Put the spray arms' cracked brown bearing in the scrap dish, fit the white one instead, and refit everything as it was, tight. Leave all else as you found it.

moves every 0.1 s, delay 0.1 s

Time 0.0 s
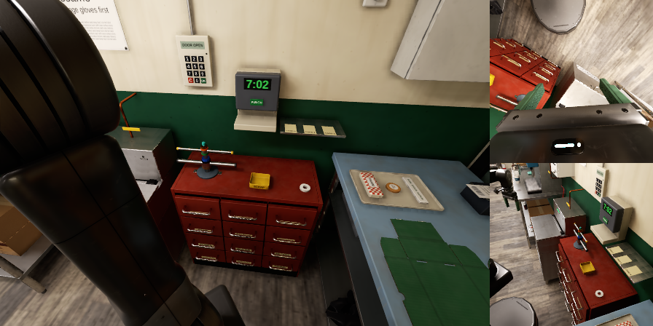C538 R399593351500600500413500450110e459512284

hold
B505498500
B516492500
B531485500
R500501504 B542480500
B546479500
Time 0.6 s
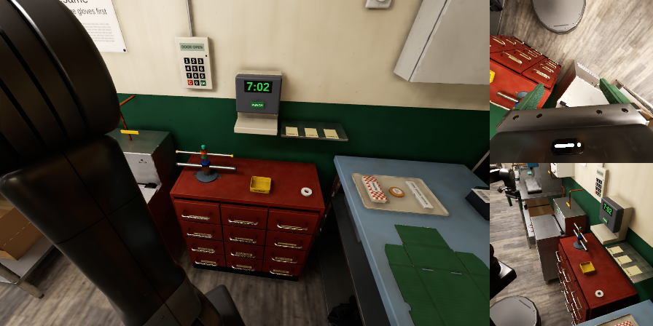C538 R399592351500600500413500450110e459512282

B541481500
B531486500
B516493500
hold
R501499496
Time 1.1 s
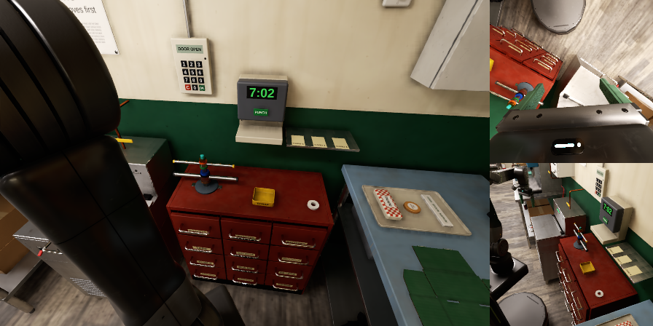C539 R400593350500600500413500450110e459512282

hold
hold
hold
hold
hold
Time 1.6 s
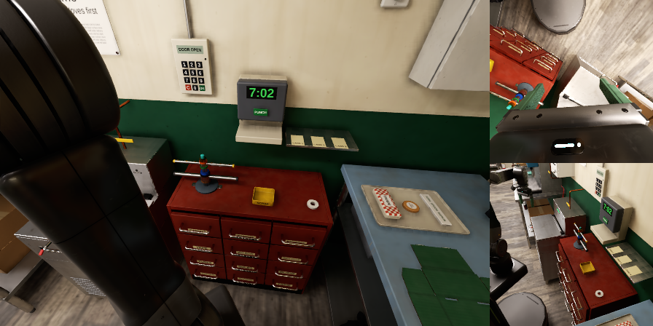C538 R399593351500600500413500450110e459512284

R509503514500501500460
R517508530500503500460
R524513544500506500460
R528514552500508500500
R531516555500510500460
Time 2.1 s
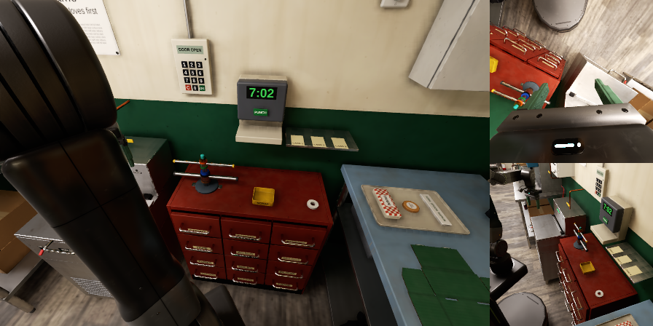C538 R407597365500600499410500455081e456513289

R531516555501511500475
R531517555501513500500
R531517555501514500500
R531518554501514500500
R530518553501514499500
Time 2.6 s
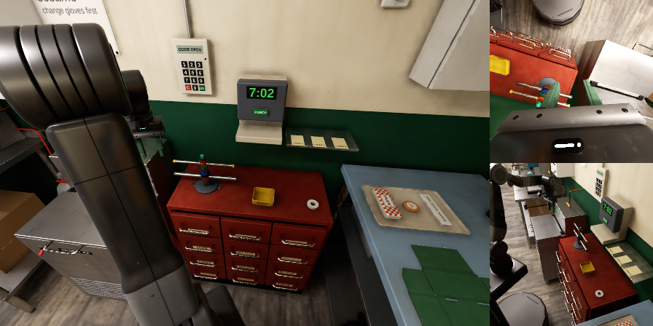C538 R424606394499600499403499477045e451518308

R530518554501514499500
R529519554501513500500
R530521553501513500500
R530522552501512500500
R529525551501511500500
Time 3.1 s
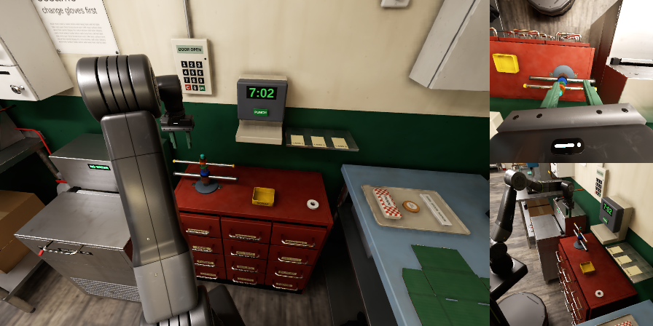C538 R441617423500600500400500502045e450530333

R526527549500509500500
R520529538500506499500
R513528524501504499500
R506520511
R501511502
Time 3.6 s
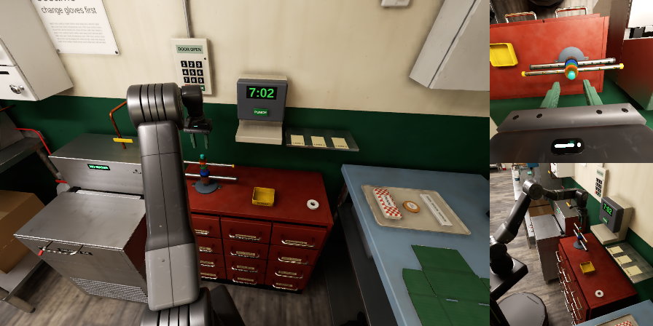C538 R452632443500600499401500514045e453546353

hold
hold
R500499499
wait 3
R499498498
R499498497
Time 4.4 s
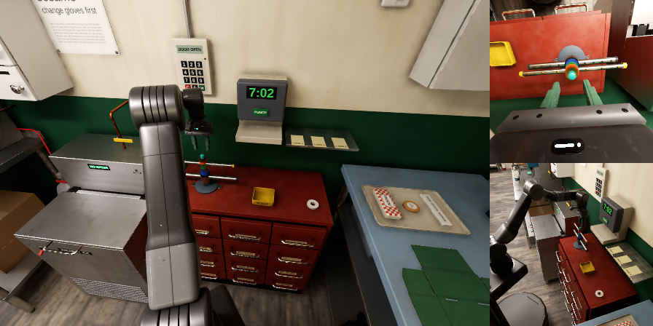C538 R452634444500600500401500514045e453548355

hold
hold
hold
R499511495
R498522492
R498524494
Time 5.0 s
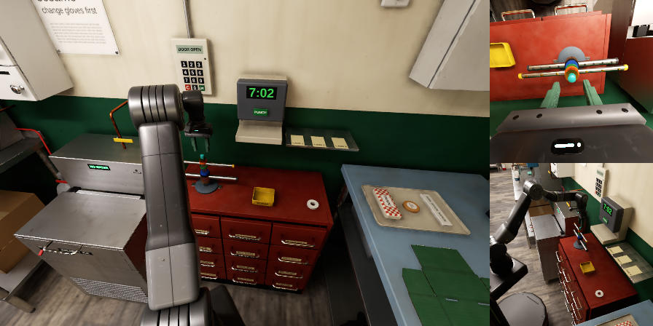C538 R452637442500600500401500514045e453547354

R499518497
R499510499
hold
hold
R500499498500500500460
R500499499500500500460
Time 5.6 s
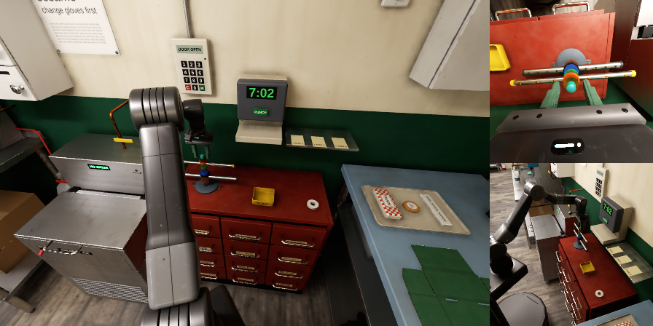C538 R451644441500600500401500514045e452549356

R500499499500500500460
hold
R500499498500500500460
R500499499500500500480
hold
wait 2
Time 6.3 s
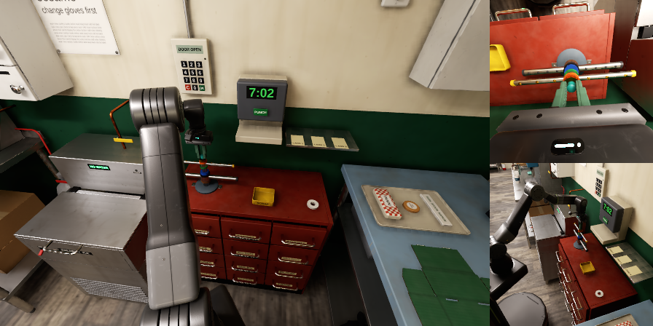C538 R451644442500600500401500514017e452549356

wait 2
R500494498
R500488498501500500500
R500479499
R501477500500501500500
R506490506500503500500
R512503514500506500500
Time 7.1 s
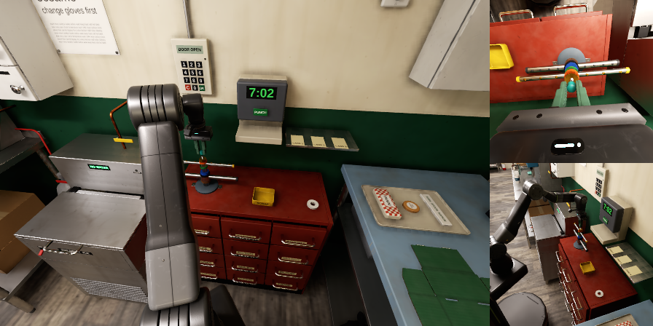C538 R452637442500600500401500515017e453547354

R519519521500512500500
R523531525500518500500
R522539525500523500500
R520541523501526500500
R518542519501527500500
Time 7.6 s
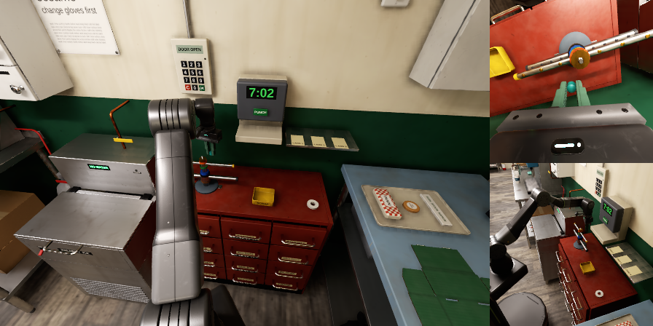C538 R461649453500600499408500540017e457560365

R517543517501527500500
R514546516500526500500
R512548513500524500500
R509548509501520500500
R505544505501515500500
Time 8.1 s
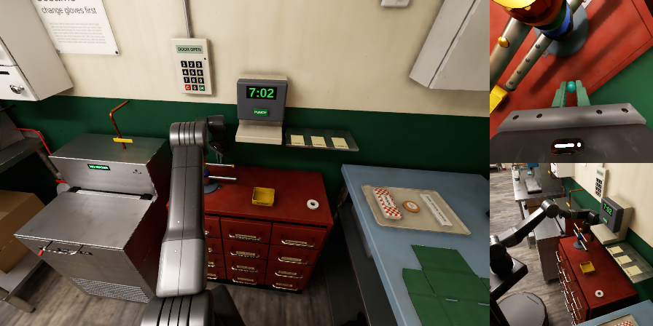C538 R470674462500600499438500578017e461582376

R502533502501508500500
R500520500
R500507499
R500502499500500500500
hold
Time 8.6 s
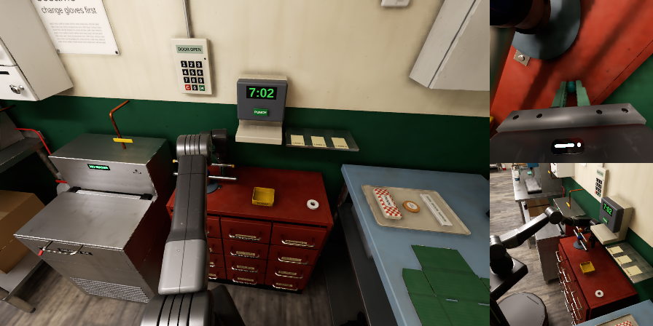C538 R472689464500600500450500586017e461592380

hold
R500499498500500500528
hold
hold
hold
R499499499
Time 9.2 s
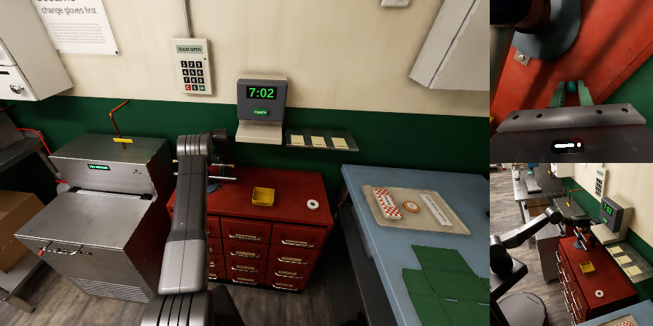C538 R472690464500600500450500587036e461593380

hold
R499497499
R499485498500501500500
R498470497500503500500
R495456492500508500500
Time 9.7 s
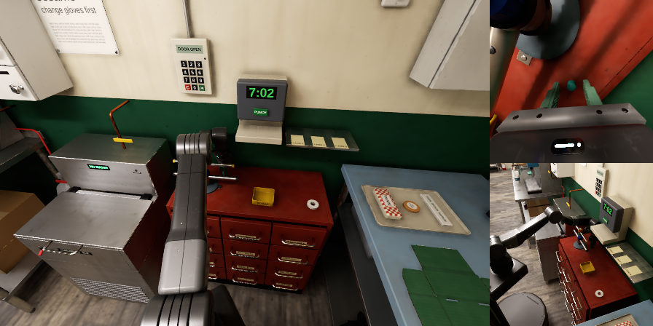C538 R471686464500600500451500587045e461591379

R491447488500514499500
R487443485500519499500
R486443484500523500500
R486445482500526500500
R485446482500527500500
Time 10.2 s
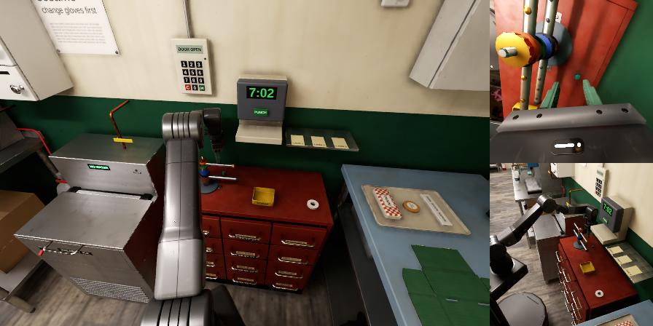C538 R466658458500600500482500598045e459570371

R483448481500527500500
R483450479500527500500
R482456477500525500500
R481466477500521500500
R483489480499516500500
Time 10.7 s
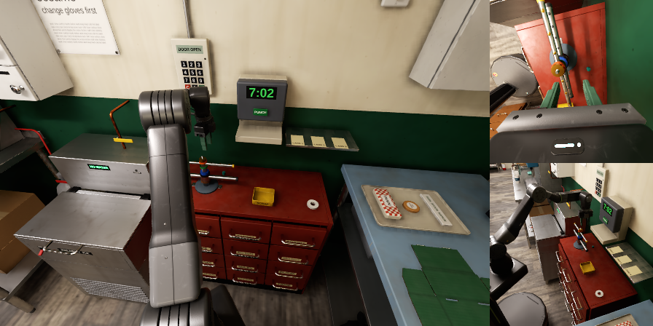C538 R456632447500600501529499596045e455551358

R487511484499512501500
R492532489500511500500
R496540494500511500500
R497535497500507500500
R499523498500503500460
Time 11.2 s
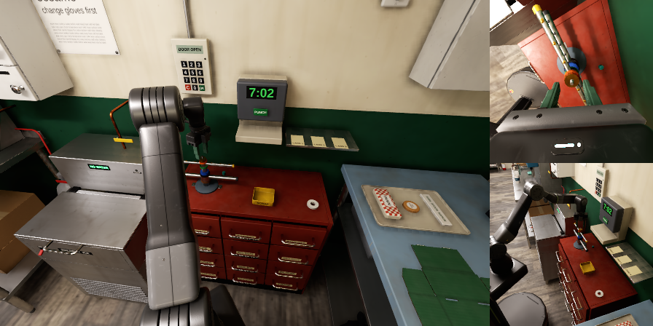C538 R451644442500600500550500586045e452549355

R500510498501500500460
R500502499501500500460
hold
R500499499500500500465
R499499497
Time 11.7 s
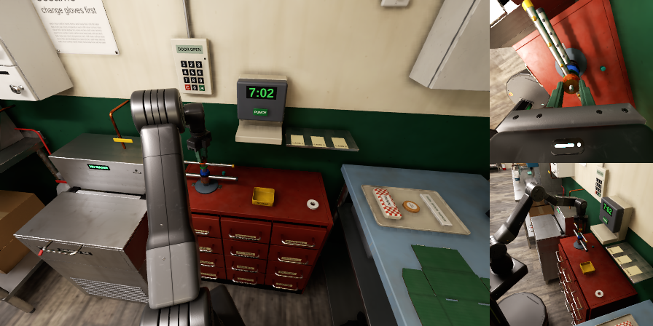C538 R451648442500600501551499586029e452550357

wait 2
R499499498499491500500
R499499498499480500500
R500499498499464500500
R500499498499452500500
R499499498499446500500
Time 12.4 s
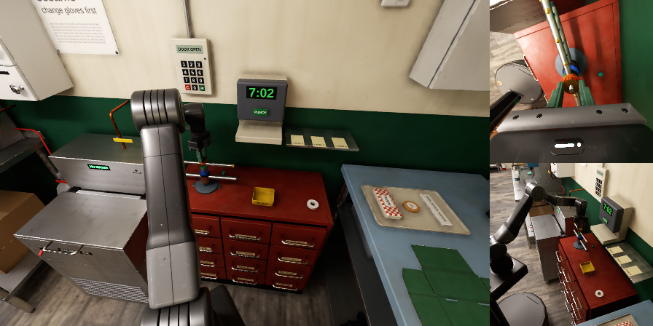C538 R451648442500600500525500597029e452551357

R499499498499445500500
R499499498499446500500
R499499498499446500500
R499499498500445500500
R499499498500445500500
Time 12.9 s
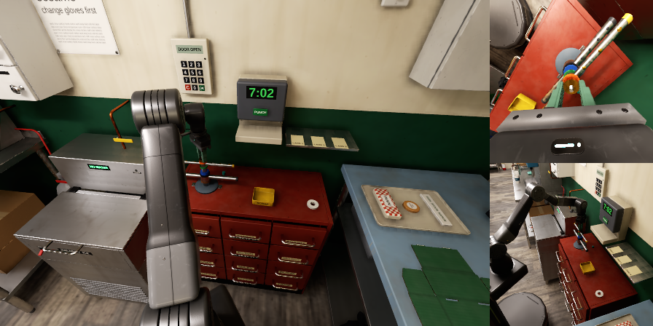C538 R451648442500600500433500574029e452551357

R499499498499446500500
R499499498500446500500
R499499498500446500500
R499499498500446500500
R499499498500446500500
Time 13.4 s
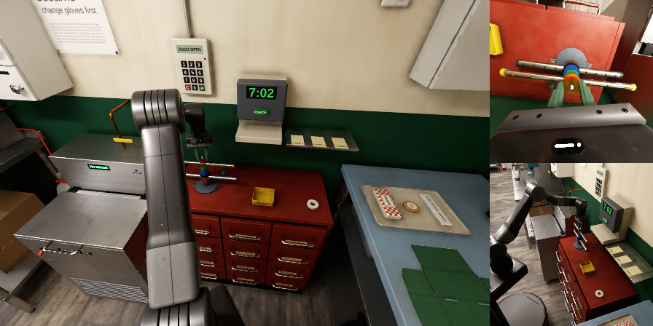C538 R451648442500600500402500483029e452551357

R499499498500446500500
R499499498500446500500
R499499498500446500500
R500499498500446500500
R500499498500446500500
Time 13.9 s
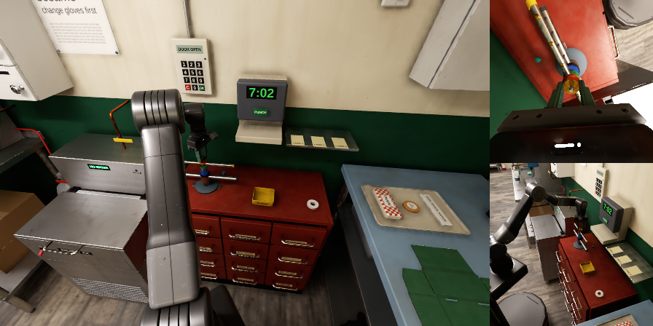C538 R451648442500600500462500408029e452551357

R500499498500446500500
R500499498500446500500
R499499498500446500500
R499499498500446500500
R500499498500446501500
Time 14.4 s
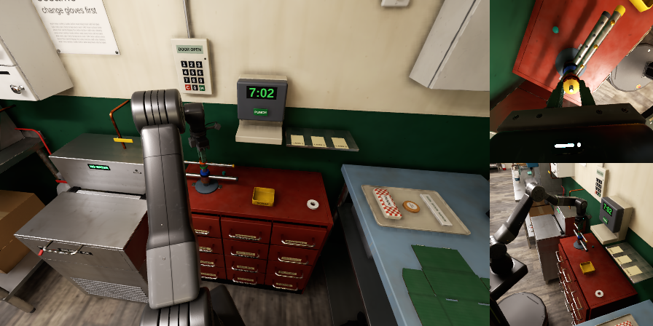C538 R451648442500600500557500418029e452551357

R500499498500447501500
R500499498500453500500
R500499498500462500513
R499499498500477501500
hold
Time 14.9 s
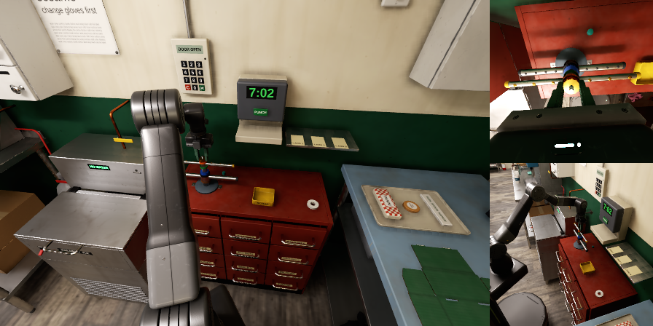C538 R451648442500600500600500493029e452551357

hold
hold
hold
R500499500500503500500
R500499500500516500500
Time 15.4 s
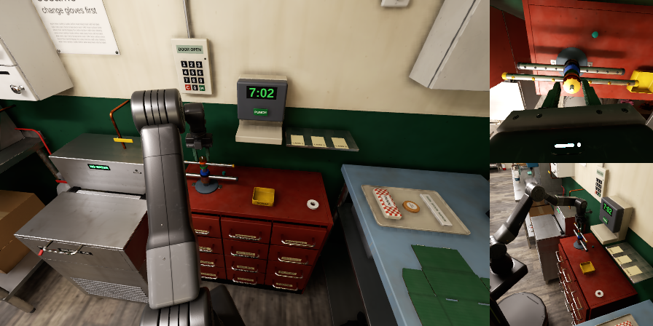C538 R451648442500600500600500500042e452551357

R500499499500532500500
R500499498500544500500
R500499499500551499500
R500499499500554499500
R500499499500555500500
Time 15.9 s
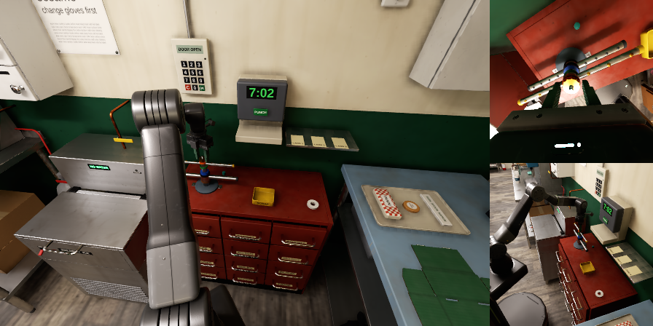C538 R451648442500600499582500443042e452551357

R500499498500555500500
R500499499500555500500
R499499499500555500500
R500499499500556500500
R500499498500556499500
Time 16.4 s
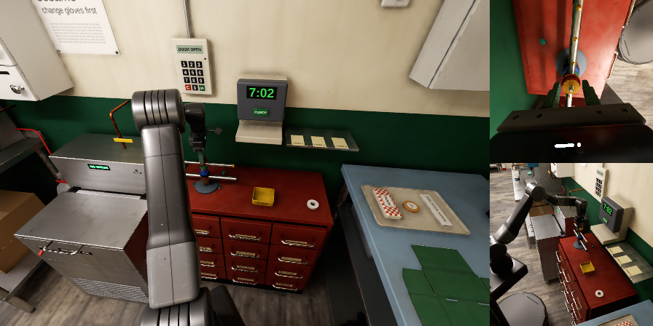C538 R451648442499600500494500400042e452551357

R500499499500555499500
R499499499500555500500
R500499499500555500500
R500499498500555500500
R500499498500555500500
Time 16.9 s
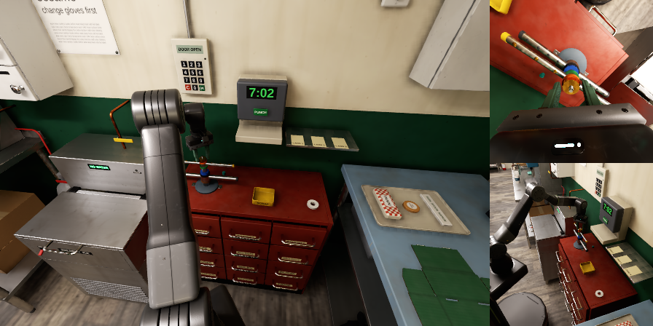C538 R451648442500600500411500454042e452551357

R499499499500555500500
R499499499500555500500
R500499499500555500500
R500499499500555500500
R500499499500555500500
